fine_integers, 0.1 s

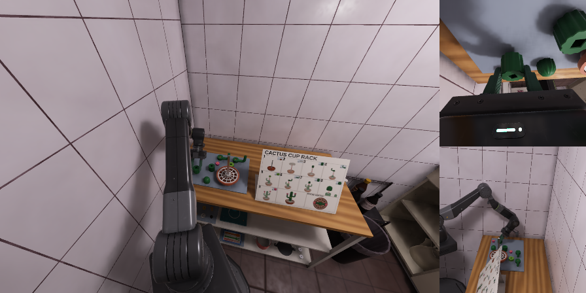R 542 -191 819, -41 33 -85, -62 -79 0, 40. Camera -91 -40 1542, 68 -35 -65, -45 -89 0
54216,-19062,81859,-27043,9297,7687,4032

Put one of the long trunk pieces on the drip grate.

52893,-20374,85480,-27705,7929,7895,111
